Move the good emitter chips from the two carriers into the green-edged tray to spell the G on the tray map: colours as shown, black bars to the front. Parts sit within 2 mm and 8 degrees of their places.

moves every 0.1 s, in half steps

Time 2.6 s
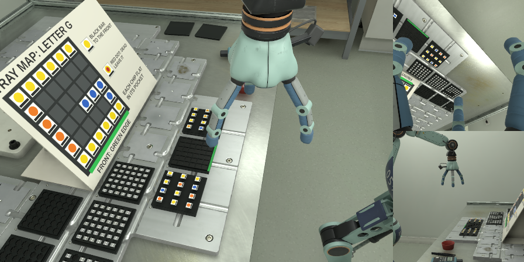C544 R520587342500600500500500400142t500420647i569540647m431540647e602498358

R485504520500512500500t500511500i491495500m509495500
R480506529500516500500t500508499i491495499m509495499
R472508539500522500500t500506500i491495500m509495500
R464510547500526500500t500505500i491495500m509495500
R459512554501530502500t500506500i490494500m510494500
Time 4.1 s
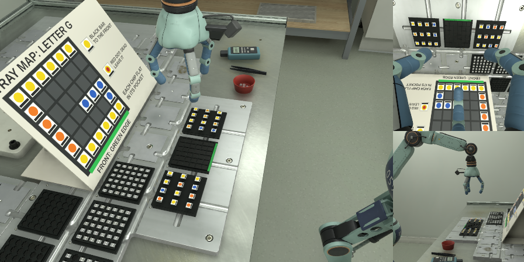C544 R491595381500600500431500428087t500448646i544526647m456526647e575513369

R491502513500508500500
hold
hold
hold
R502506504501498502500t500511496i490494495m510494495
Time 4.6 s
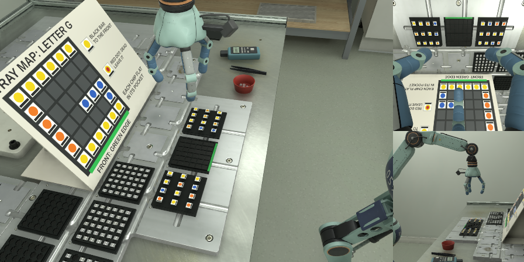C544 R490595382500600500429500429087t500448646i545526646m455526646e574514370

R500512511500496500500t500512495
R502518519500492500500t500512493i489494493m511494493
R503526525500490500500t500511492i487493490m513493490
R503534531500488500500t500512491i489493491m511493491
R504540538502484499500t500509494i491494494m509494494
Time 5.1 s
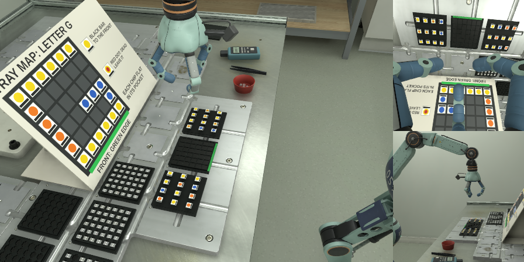C544 R491601388500600499435500424046t500468636i527516635m473516635e573515372

R504544542502482499500i492495498m508495498
R504548542500482500500t500502500i489494500m511494500
R505552546500482500500t500503499i494497500m506497500
R505552546501482502500t500506500i495497500m505497500
R505554546501482502500t500506500i497498500m503498500
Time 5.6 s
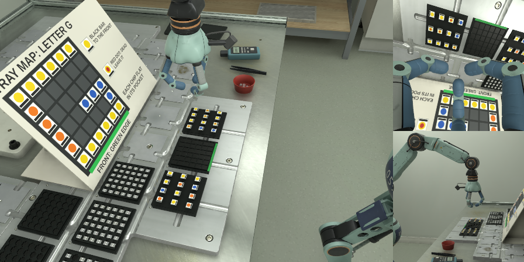C544 R492616401500600500450500413023t500477633i516509633m484509633e569519377

R505554544500482500500t500505500
R504552542500484500500t500505500
R505552540502484499500t500505500
R505548535502486499500t500501499i498499498m502499498
R503546531501486502500t500504497i494496495m506496495
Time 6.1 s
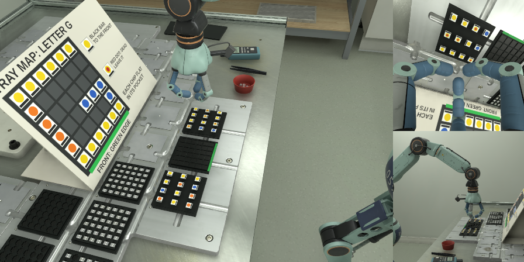C544 R493630411500600500464500407015t500483632i513507632m487507632e565526384

R502542530501488502500t500501500i500501500m500501500
R503540525500490500500t500501501i502501502m498501502
R501534522500492500500
R504530518500494500500
R502526514500494500500
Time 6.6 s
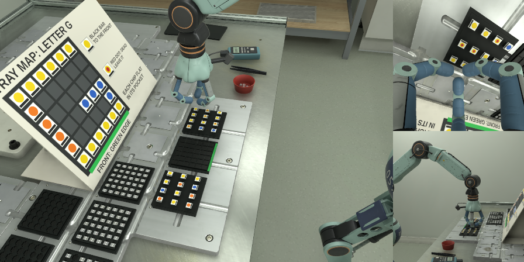C544 R494640418500600499472500404015t500484633i513507633m487507633e562531388

R502524510
R501518506501498502500
R500516504501498502500
R501514502
R500512500
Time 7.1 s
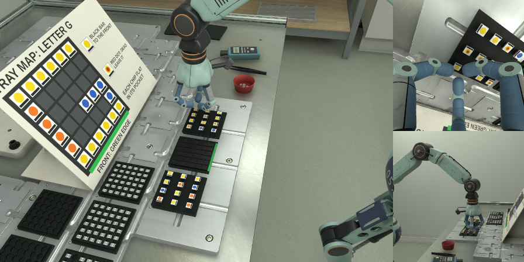C544 R494644419500600500473500404015t500484633i513507633m487507633e560534390

hold
hold
hold
R498512501
R496520502
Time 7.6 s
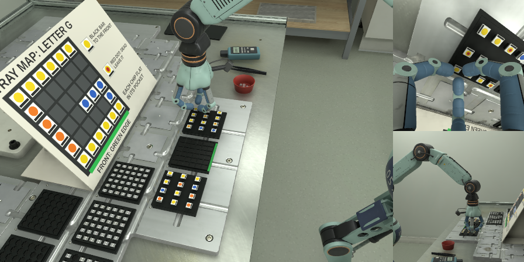C544 R494647419500600500473500404015t500484633i513507633m487507633e560535390

R496516502502498499500
R498508501
R500504500500500500500
hold
R500500500
hold
Rt500505500i495498500m505498500
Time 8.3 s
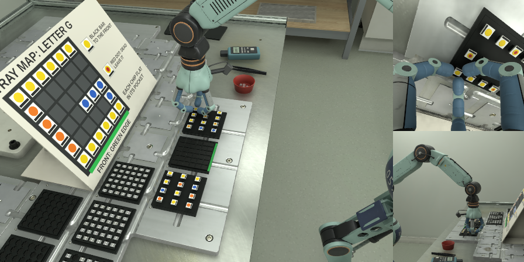C544 R493648419500600500474500403015t500484633i513507633m487507633e559536390

hold
Rt500505500i495497500m505497500
Rt500500499i499499499m501499499
Rt500502497i496498496m504498496
Rt500504497i494497495m506497495
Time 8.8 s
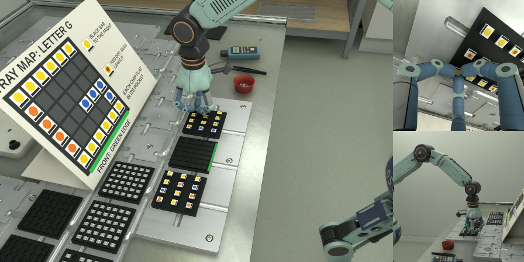C544 R493648419500600500474500403009t500487633i511506633m489506633e559536390

Rt500504498m505497496
Ri495497497
hold
hold
R500494500
R501486497
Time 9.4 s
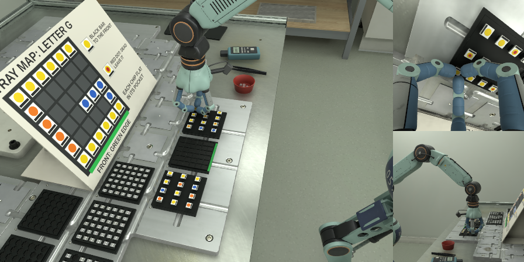C544 R493648419500600500474500403009t500487633i511506633m489506633e559536390

R502484486
R508486468
R514490443
R518496419
R523500404
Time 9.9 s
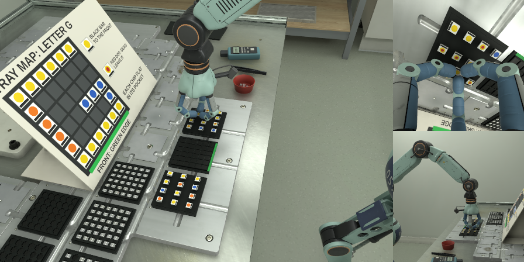C544 R495645410500600500474500403009t500487633i511506633m489506633e561530384

R524500402
R522502407
R518506419
R515512445
R508518470
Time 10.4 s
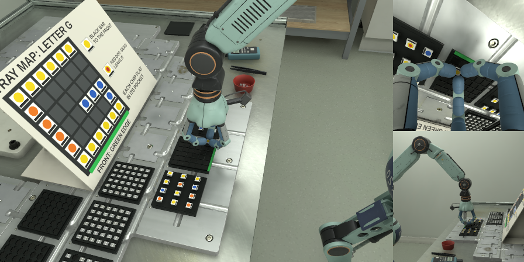C544 R502646385500600501474501403009t500487633i511506633m489506633e564524373

R501518488
R501514497
R500510500
hold
hold
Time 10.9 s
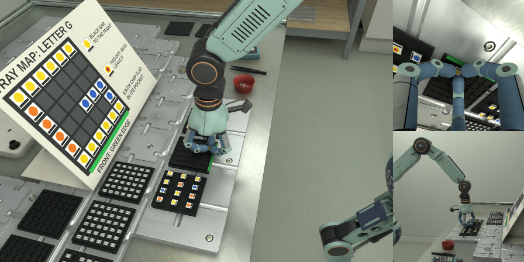C544 R502649384500600500474500403009t500487633i511506633m489506633e563525372

hold
R501498502
R501496502
hold
R500500500
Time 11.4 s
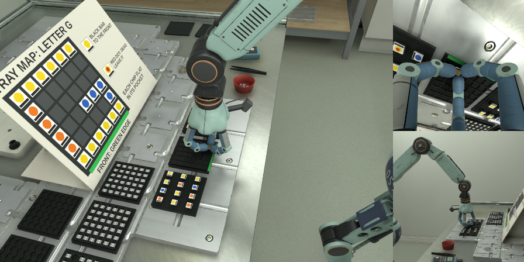C544 R502649384500600500474500403009t500487633i511506633m489506633e563525373

R500504500
hold
hold
hold
Rt500502498i497499498m502499498
Rt500501500i499500500m501500500
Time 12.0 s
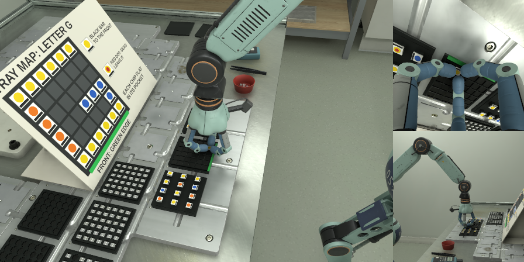C544 R502649384500600500474500403009t500487633i511506633m489506633e563525373

Rt500498500i502501500m498501500
Rt500496500i503502500m497502500
Rt500497500
Rm498501500
R500496500
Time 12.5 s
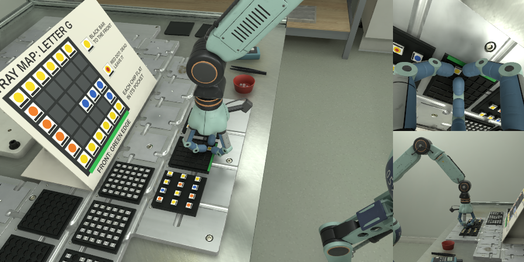C544 R502649384500600500474500403015t500484633i513508633m487508633e563525373

R500486500
R499478507
R497478517
R489486534
R480494553
